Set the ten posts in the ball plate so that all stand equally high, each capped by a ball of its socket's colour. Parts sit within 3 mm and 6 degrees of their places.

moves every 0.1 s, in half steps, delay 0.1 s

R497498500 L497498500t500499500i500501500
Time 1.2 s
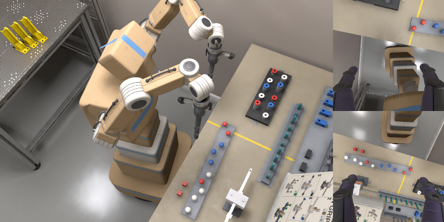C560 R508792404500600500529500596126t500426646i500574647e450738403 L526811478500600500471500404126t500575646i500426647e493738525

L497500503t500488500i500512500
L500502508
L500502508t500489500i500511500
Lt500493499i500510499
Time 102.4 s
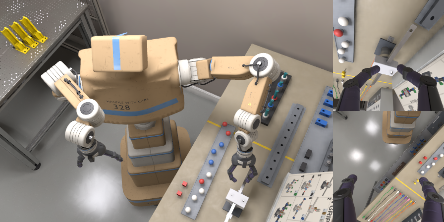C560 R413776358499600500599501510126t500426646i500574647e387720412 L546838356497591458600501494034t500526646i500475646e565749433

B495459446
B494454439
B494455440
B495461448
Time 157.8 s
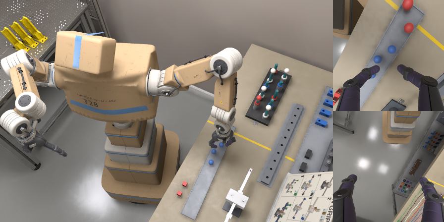C560 R361776369500600500599500485126t500426646i500574647e350720428 L530856401500600501599500511036t500526645i500474647e531736428

L453522450497510500500
L471516469497506500500
L485512484
L493508496
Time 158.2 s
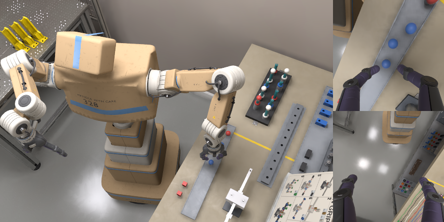C560 R361776369500600500599500486126t500426646i500574647e350720428 L521861389500600500600500505036t500526645i500474647e532743417

hold
hold
L499498501
hold
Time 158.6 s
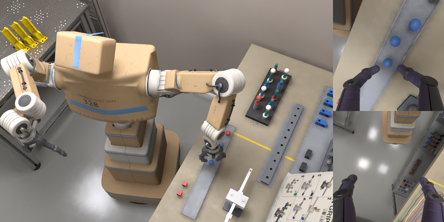C560 R361776369500600500599500485126t500426646i500574647e350720428 L520862389500600500600500505036t500526645i500474647e532744416

hold
L500510503
L497524503
L499528501
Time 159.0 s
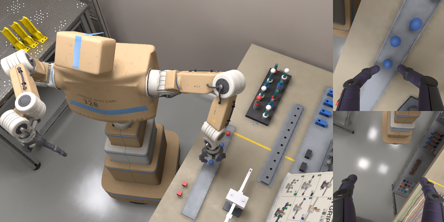C560 R361776369500600500599500485126t500426646i500574647e350720428 L520865389500600500600500505036t500526645i500474647e533745415

L497522503t500496501i500506500e502520482
L497514503
Lt500496500
L500500503t500495500i500506500
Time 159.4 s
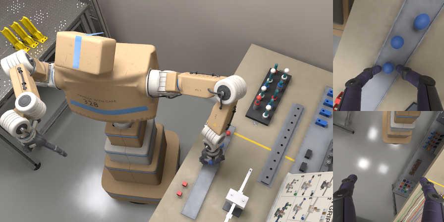C560 R361776369500600500599500485126t500426646i500574647e350720428 L520869388500600500600500505028t500523646i500478647e533750412

Lt500494500i500506500
Li500506500
L500494503t500499500i500503499
L503482506t500492496i500514494
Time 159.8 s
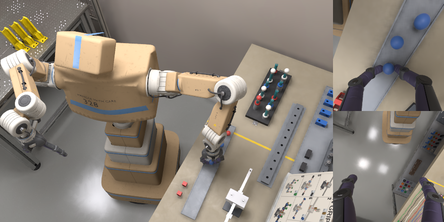C560 R361776369500600500599500485126t500426646i500574647e350720428 L520869389500600500600500505020t500519647i500482648e534750412

L508470512t500484493i500525488
L530462532t500478489i500531483
L555460553t500479490i500530484
L571458567
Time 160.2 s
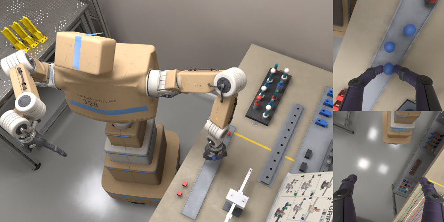C560 R361776369500600500599500486126t500426646i500574647e350720428 L525864393500600499600500505017t500518645i500484646e534745417

L576460572i500530485e488458563
L577460573t500480491
L580460573
L580462576
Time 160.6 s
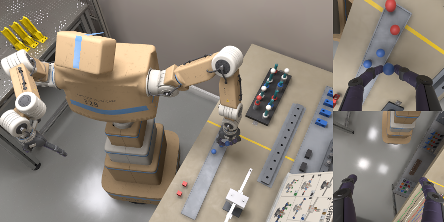C560 R361776369500600500599500485126t500426646i500574647e350720428 L541856408500600499600500505017t500517645i500484646e532736432

L580462576
L580460576
L576460572
L578460572
